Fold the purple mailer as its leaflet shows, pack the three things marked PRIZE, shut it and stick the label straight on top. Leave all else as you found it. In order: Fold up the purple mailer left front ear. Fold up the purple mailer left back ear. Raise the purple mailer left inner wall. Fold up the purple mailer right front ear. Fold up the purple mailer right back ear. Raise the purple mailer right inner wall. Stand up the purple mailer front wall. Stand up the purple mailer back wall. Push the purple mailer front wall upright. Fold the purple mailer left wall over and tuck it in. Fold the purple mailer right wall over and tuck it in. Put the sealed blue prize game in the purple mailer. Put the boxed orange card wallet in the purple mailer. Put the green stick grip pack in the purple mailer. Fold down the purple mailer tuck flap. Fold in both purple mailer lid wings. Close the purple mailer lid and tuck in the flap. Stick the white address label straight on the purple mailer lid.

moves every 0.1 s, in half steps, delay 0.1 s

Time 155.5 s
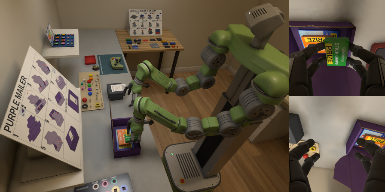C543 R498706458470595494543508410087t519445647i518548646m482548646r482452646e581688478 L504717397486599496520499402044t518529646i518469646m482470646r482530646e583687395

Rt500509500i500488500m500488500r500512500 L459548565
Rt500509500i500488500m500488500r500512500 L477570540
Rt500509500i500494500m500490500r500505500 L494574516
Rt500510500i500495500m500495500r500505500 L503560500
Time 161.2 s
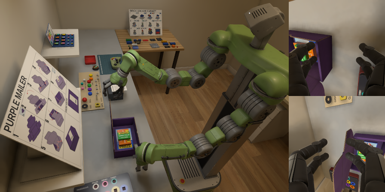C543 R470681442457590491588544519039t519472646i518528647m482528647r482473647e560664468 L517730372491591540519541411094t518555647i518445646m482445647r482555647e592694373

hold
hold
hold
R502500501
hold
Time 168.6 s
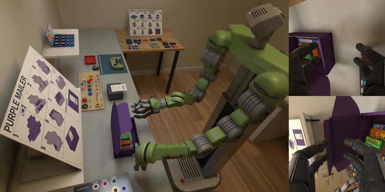C543 R507694425407532479531595506030t518477647i518523646m482523647r482476647e616707486 L516723369490591540506540409077t518546647i518453647m482453647r482547647e590690371

R457492595503496466500 L493460486496532517500t500496500i500512500m500512500r500488500
R453494596501496467500 L492460485497530516500t500495500i500512500m500512500r500488500
R453492596501494467500 L493460486497530516500t500491500i500512500m500512500r500488500
R455492585500494466500 L493460486496530517500t500488500i500506500m500510500r500494500
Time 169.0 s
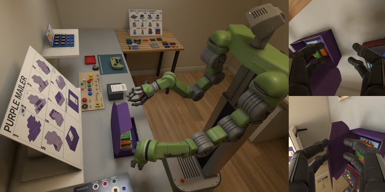C543 R499692446419554476554584509030t518477647i518523646m482523647r482476647e609702484 L514714366488591540479537409057t518540647i518467647m482467647r482533647e588684369

R454494558498494462500 L495460488496530517500t500488500i500505500m500505500r500495500
R451498527496490455500 L495460488496532517500t500498500
R449500499494488451500 L493462486497532516500t500494498i500514496m500513496r500485496
R447502482493488450500 L488466490497530516500t500496500i500502500m500501500r500498500
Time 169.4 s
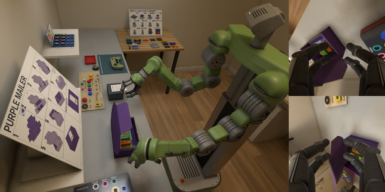C543 R489692459440574470575565512030t518477647i518523646m482523647r482476647e588691484 L512706363485590540454530417037t518528647i518475647m482476647r482525647e587678367

R450504476493488450500 L481476497494530516500t500494499i500507498m500507498r500493498
R451504477493488450500e436452496 L476482503491530516500t500501501i500495502m500495502r500505502e486468501
R454504480493490452500 L476486506493526515500t500499500r500504501
R457502482493490455500 L479486506493526515500
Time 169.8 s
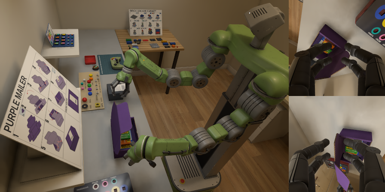C543 R478693454475588461593534517030t518477647i518523646m482523647r482476647e563674483 L508701361484590540432520429026t518523646i518481645m482482645r482519645e584671366

R476498488496494473500 L478490505493528515500t500499500
L475488505493528515500
L476484506491528516500
L476484506491530516500
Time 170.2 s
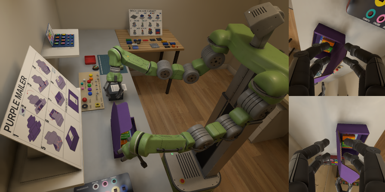C543 R473694451497590457597513521030t518477647i518523646m482523647r482476647e549660483 L501698363483590539417509444030t518523646i518477647m482477647r482523646e580667366

L475486505491530516500
L474488507491530516500
L472488505491530516500
L475486505491528516500
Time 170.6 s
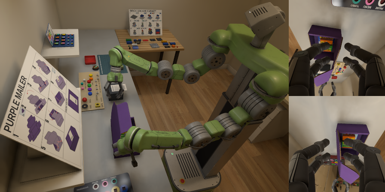C543 R473694451496590457597514521030t518477647i518523646m482523647r482476647e549660483 L496696364481591538406495465030t518523646i518477647m482477647r482523646e576663366

L486490504495518512500
hold
hold
hold
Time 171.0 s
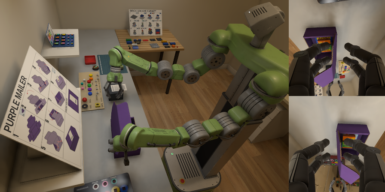C543 R473694451496590457597514521030t518477647i518523646m482523647r482476647e549660483 L491694365479590537403486479030t518523646i518477647m482477647r482523646e574661367

R516512500494498510500t500503500i500498500m500498500r500503500 L516512503500500513500t500499500i500503500m500503500r500498500
R527524499489498519500t500503499i500497499m500497499r500504499 L528526508501502524500t500496500i500505500m500505500r500495500
R524530494490500515500t500511496i500485495m500485495r500516495 L521530512501502517500m500504500
R512530486t500503500i500497500m500497500r500503500 L503530515502500507500t500499501i500501500m500501500r500499500
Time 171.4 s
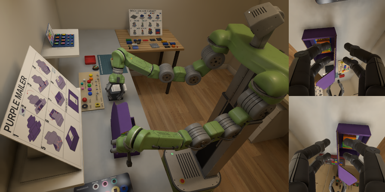C543 R475697451490588454595522521026t518479647i518522646m482521646r482479647e555668484 L494697365471588538405478479027t518522646i518479647m482479647r482521647e580670368

R500538482499498502500t500506498i500492498m500491497r500509497 L490536515t500495499i500509497m500510497r500492498
R494540479t500497502i500504503m500504503r500495502 L486540517t500498500i500501500m500501500r500499500
R494536479500500500500m500504502 L486536517t500496498i500506498m500506498r500494498
R500530482 L490532515t500501501i500497501m500496501r500503501
